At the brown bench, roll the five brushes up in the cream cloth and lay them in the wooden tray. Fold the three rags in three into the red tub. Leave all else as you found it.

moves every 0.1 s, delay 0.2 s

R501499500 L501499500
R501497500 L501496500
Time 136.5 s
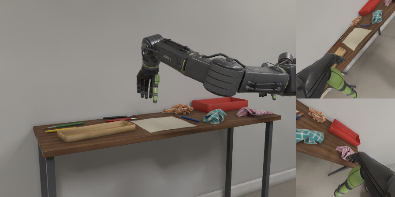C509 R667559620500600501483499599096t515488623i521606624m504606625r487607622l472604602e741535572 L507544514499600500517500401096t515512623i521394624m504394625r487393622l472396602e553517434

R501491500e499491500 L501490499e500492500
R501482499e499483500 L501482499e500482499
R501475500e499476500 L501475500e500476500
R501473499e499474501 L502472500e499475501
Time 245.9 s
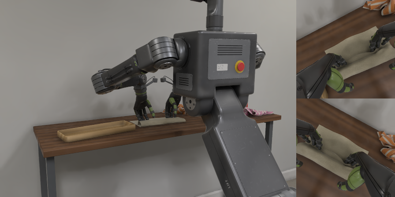C509 R538586629500584446462549578070t515507624i521587625m504597624r488595621l473588609e619551613 L508587613542585467539451422068t515493624i521414625m505404625r488404621l472411609e455531543

R501497493508500505500m500491501r500492501 L501498494508500504500m500509500r500509501
R502498495508500504500m500492500r500491501 L502499496508500505500
R502500496508500504500m500495500r501492500 L502500497508500505500r500504500
R502501497507500505500 L502500497508500504500
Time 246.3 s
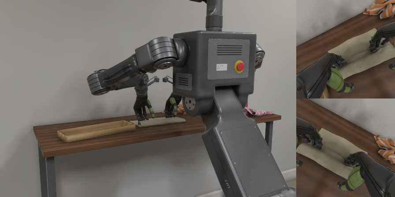C509 R537586627494590457459537583066t515507624i521587625m504590625r487593621l473589609e624553611 L507586611538590478541463417065t515493624i521414625m504411625r487411621l473411609e453532539

R502501496507500505500r500498500 L502501496508500504500
R502500496508500504500 L502501496508500504500
R502500495508500504500 L502500496508500504500
R502500496508500504500 L502500496508500504500
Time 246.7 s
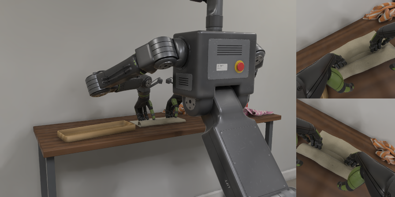C509 R538587626488594468457524587065t515507624i521587625m504586625r488587621l473589609e629555608 L508587610532594489543476413064t515493624i521414625m504413625r487413621l473411609e452534536

R503501496508500504500 L501501496509500504500
R502501496508500504500 L501501496509500504500e499502494
R502502496508500504500 L502502496508500504500
R502502497508500504500 L502502497507499504500
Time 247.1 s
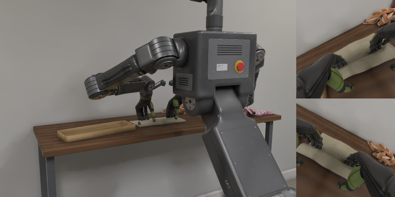C509 R538587625483596480456511589064t515507624i521587625m504586625r487587622l473589609e633557605 L508588609526596502544490411064t515493624i521414625m504413625r487413621l473411609e451536532

R501504497507500504500 L501505497507499504500
R500508498506500503500 L501508498506500503500
R501509499505500502500 L500509499505500503500
R501508499503500502500 L500508499503500502500
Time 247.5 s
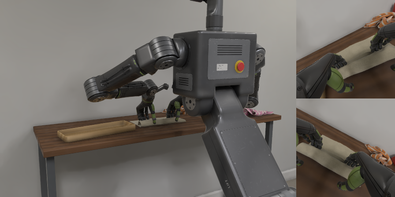C509 R538589624477597491455498589064t515507625i521587625m504586625r487587622l473589609e636559602 L509589609521597512545502411064t515493624i521414625m504413625r487413621l473411609e452538530

R501507498502500501500 L501505500502500501500
hold
hold
Rm499501502 L500500499
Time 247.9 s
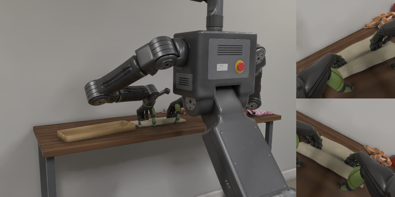C509 R538591625475597497455491589064t515507625i521586625m504586624r487587622l473589609e638560600 L509592609519597517545507411064t515493624i521414625m504413625r487413621l473411609e453540529

hold
R501505498
hold
Rt500510500i500489500m500490501r500489500l500491500 Lt500489500m500511500r500511500l500509500
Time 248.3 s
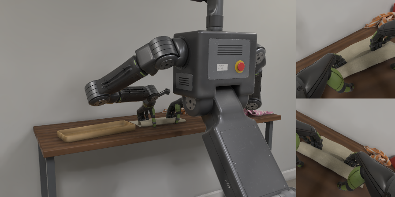C509 R538591625474597497455491589064t515507625i521587625m504586625r487587622l473589609e638560600 L509593609519597517545507411064t515493624i521413625m504413625r487413621l473411609e453541529

Rt500511500i500488500m500488501r500488500l500490500 Lt500487500m500512500r500512500l500510500
Rt500511500i500488500m500488500r500488500l500491499 Lt500488500m500512500r500512500l500509499
Rt500510500i500488500m499488500r500488500l500491499 L500499500t500490500m500511500r500512500l500509499
Rt500510500i500489500m499488500r500489500l500489500 Lt500491500m500511500r500511500l500511500
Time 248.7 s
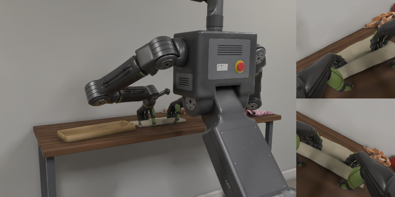C509 R538590625474597498455490589048t515516625i521577625m505580625r487577622l473580610e638560600 L509593609519597516545506411050t515483624i521414625m504423625r487423621l473421610e453541529

Rt500510500i500495500m499489501r500495500l500495500 Lt500491500m500504500r500505500l500505500
Rt500502499m500501500r500497500l500495500 Lt500501500i500501500
Rt501508498i500494499m500500501r500495500l500495500 Lt500496499i500505500m500501500r500497500l500497500
Rt501512497i500491498m500499500l500494500 Lt501492498i500508500m500504499r500499500
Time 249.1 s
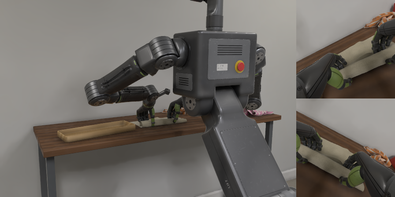C509 R538590625474597497455491589030t515523625i521568626m504569625r487568622l473570609e638560600 L509593609519597517545507411039t515477625i521414625m504431625r487431622l473430609e453540529

Rt501513497i500491498m500498501 Lt501488497i500508500m500505499l500499500
hold
Rr501497499 Lt501489498i500503500m500506499r500502500l500501500
Ri499491498 Li500502500l500502500
